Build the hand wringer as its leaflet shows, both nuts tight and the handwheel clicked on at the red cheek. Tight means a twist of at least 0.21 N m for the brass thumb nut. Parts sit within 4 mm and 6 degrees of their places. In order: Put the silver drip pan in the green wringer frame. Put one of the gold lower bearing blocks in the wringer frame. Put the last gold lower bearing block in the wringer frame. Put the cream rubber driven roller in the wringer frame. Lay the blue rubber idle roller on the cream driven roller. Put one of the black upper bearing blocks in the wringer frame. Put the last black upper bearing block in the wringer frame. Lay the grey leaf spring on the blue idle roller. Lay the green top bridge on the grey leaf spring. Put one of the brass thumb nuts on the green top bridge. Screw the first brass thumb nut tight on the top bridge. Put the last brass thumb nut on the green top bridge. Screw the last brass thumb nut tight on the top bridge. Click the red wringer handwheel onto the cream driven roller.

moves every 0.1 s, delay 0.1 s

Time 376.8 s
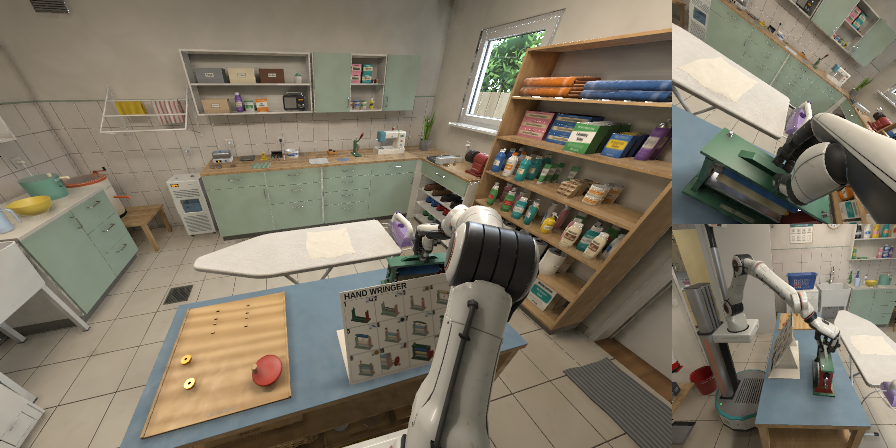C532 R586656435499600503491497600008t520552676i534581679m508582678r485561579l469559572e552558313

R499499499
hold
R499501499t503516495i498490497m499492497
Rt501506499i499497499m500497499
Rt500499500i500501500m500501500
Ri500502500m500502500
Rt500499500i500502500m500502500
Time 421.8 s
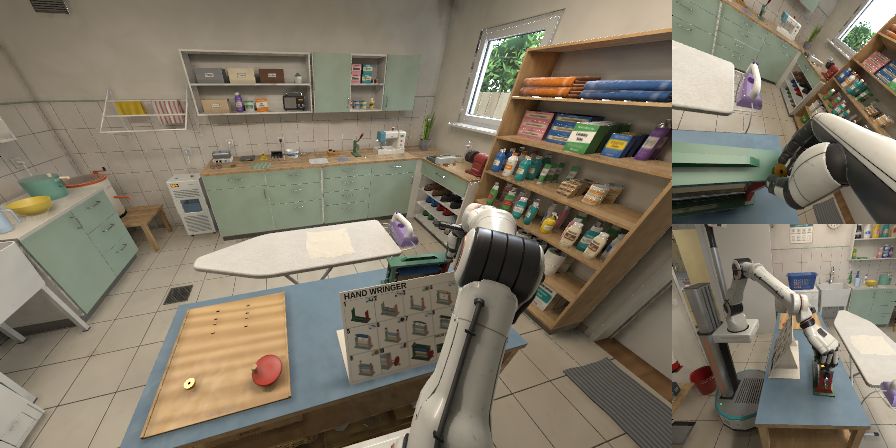C532 R616656434500600499538501592022t531544676i525593677m501582678r486560588l469558579e558562316

Rt489496500i511498500m506509500
Rt483498500i514493500m512510500
Rt483501500i513491500m514508500
Rt490504500i506492500m510503500
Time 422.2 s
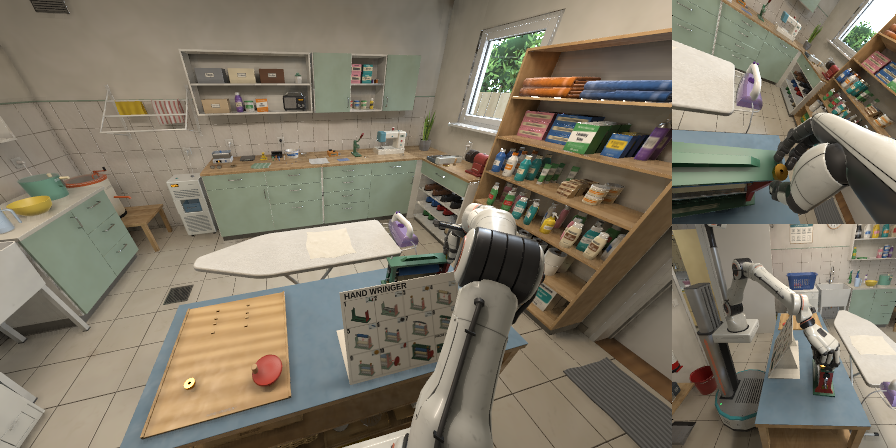C532 R616656434500600499538501592029t518540677i538590678m509592678r486560588l469558579e558562316

Rt498509499i500493499m505497499
Rt503512499i495493499m501493499
Rt506510498m499492498
Ri497497500
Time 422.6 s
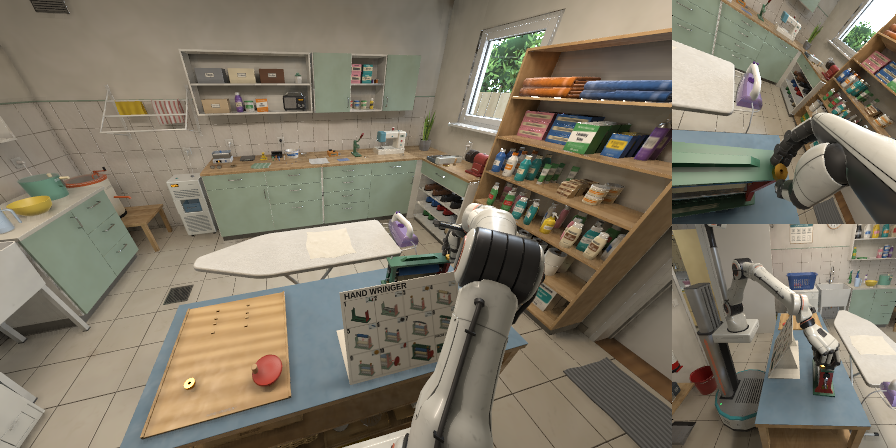C532 R616656434500600499538501592019t512546677i540582677m517592678r486560588l469558579e558562316

Rt506507498i497498499m497493498
Rt507507498i495499499m495492498
Rt509508498i494500498m493491498
Rt510509498i493500499m493491498
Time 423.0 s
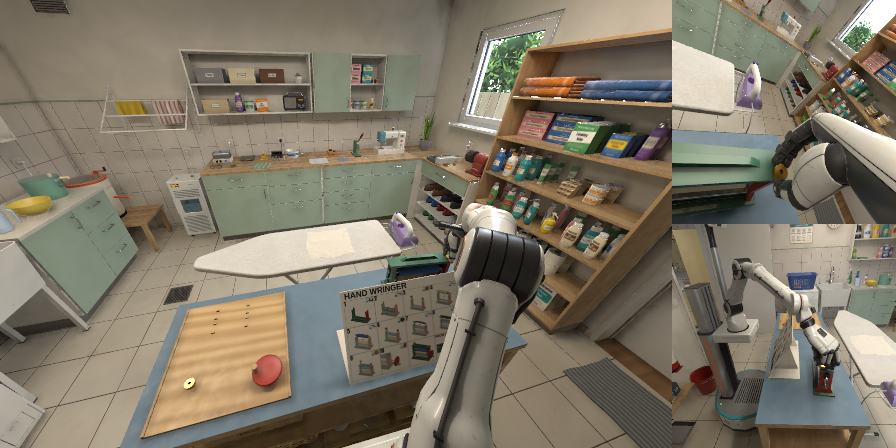C532 R616656434500600499538501592021t516545676i536584678m514590678r486560588l469558579e558562316

Rt510510498i493499499m494490499
Rt509510498i493498499m495490499
Rt507511497i494497498m496490498
Rt505501499i496501499m497496499
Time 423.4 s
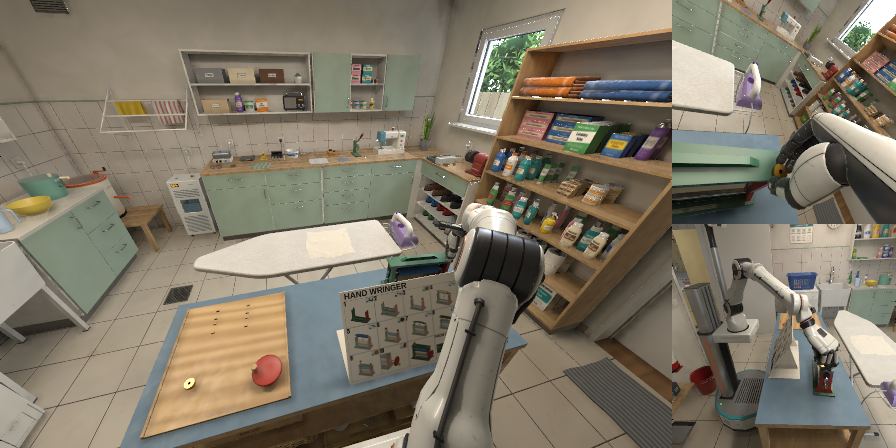C532 R616656434500600499538501592020t527545677i528590678m505584679r486560588l469558579e558562316

Rt503498500i498503500m496499500
Rt503496500i500505500m496502500
Rt500496500i503503500m498503500
Rt493496500i508500500m504507500
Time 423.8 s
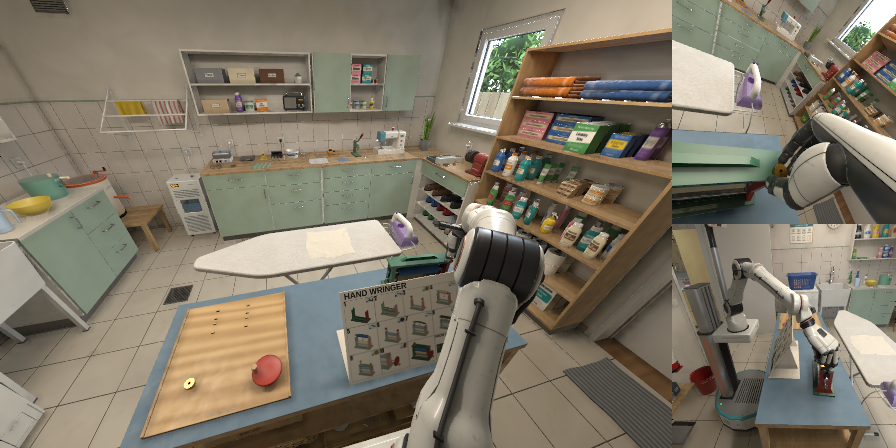C532 R616656434500600499538501592024t531543677i525594678m500583678r486560588l469558579e558562316

Rt485498500i513494500m511510500
Rt482500500i514491500m514509500
Rt487503500i509491500m511505500
Rt495506499i502493499m506499499
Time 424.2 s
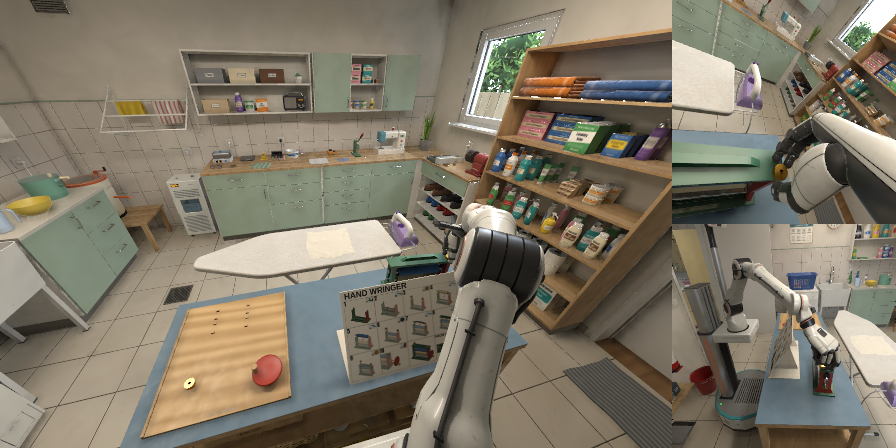C532 R616656434500600499538501592028t514541677i541588678m513594678r486560588l469558579e558562316

Rt501510499i497493499m502494499
Rt503512499i495493499m500492499
Rt505509499i496496500m499493499
Rt506508498i497498499m498493498
